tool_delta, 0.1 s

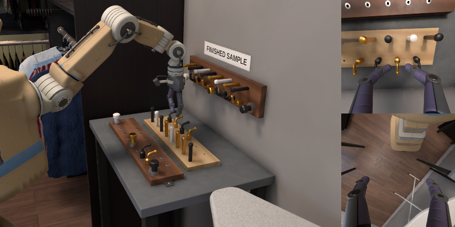R -361 318 513, 0 100 0, 59 0 81, 126, tips 0 -74 146, 0 74 147. L 23 480 1256, 0 100 0, -40 0 92, 29, tips 0 23 146, 0 -23 146. Base. Camera 1423, 0 36 93, 100 -1 0

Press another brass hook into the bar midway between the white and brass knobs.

R500501500500500500500 L500500502500500500501t500500500i500500500 B500500500
